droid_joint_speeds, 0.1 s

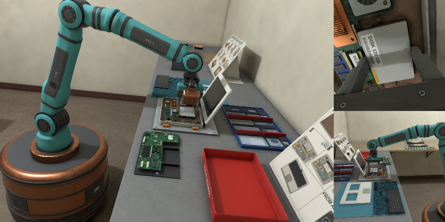R joints -57 14 94 0 72 78, 461 606 21, 0 0 -100, 36 93 0, 69. Camera 1367 155 478, -84 33 -43, 32 94 9

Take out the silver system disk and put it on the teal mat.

[0.00, -0.03, -0.09, 0.00, 0.13, 0.00, 0.41]
